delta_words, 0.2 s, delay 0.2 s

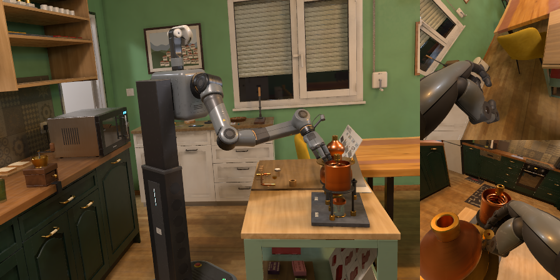R 475 457 1655, 42 91 -5, -12 0 -99, 20, tips 16 29 123, 25 66 125, 6 65 123, -13 41 57. L -42 297 2620, 0 100 0, -81 0 -59, 17, tips 17 -23 108, 26 -69 109, 6 -44 75, -13 -40 67. Base. Camera 1464, -2 20 98, 100 8 0

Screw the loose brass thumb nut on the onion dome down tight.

R up 1 near 3 ccw 41 open 5t500498500i500502500m500503500r500500500 L up 1 near 1 tipaway 0t500501500i500500500m500500500r500500499 B500500500
